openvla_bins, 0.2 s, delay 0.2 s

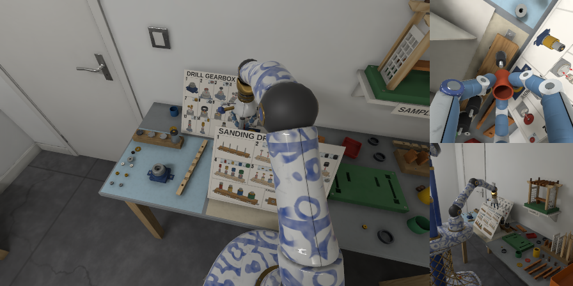R 109 -65 835, 0 62 79, 22 -77 60, 21, tips 0 -16 146, 17 10 146, -16 10 146. Base. Camera 780, 0 -63 -78

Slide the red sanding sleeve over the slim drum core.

128 137 140 128 128 128 10 128 128 128 128 128 128 128 127 128 128 128 128
